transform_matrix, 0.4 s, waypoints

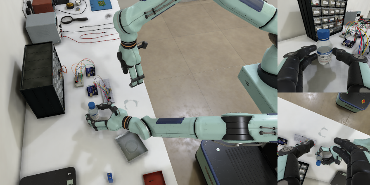R 720 -284 210, 0 0 -100, -30 95 0, 60, tips 0 -42 176, 15 41 178, -15 41 178. L 906 -243 40, 74 -62 -26, -64 -77 1, 45, tips 0 37 176, 15 -31 178, -15 -31 178. Camera 840 404 962, -14 -61 -78, -97 23 0
right matrix: -0.955 -0.298 0.002 0.720 -0.298 0.955 0.003 -0.284 -0.003 0.003 -1.000 0.210; gripper: 0.060; thumb: 0.000 -0.042 0.176; index: 0.015 0.041 0.178; middle: -0.015 0.041 0.178
left matrix: 0.207 -0.640 0.740 0.906 -0.164 -0.768 -0.619 -0.243 0.965 0.007 -0.264 0.040; gripper: 0.045; thumb: 0.000 0.037 0.176; index: 0.015 -0.031 0.178; middle: -0.015 -0.031 0.178

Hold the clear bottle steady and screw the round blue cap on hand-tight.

left matrix: 0.207 -0.641 0.740 0.903 -0.164 -0.768 -0.619 -0.240 0.965 0.007 -0.264 0.042; gripper: 0.078; thumb: 0.000 0.053 0.176; index: 0.015 -0.049 0.178; middle: -0.015 -0.049 0.178
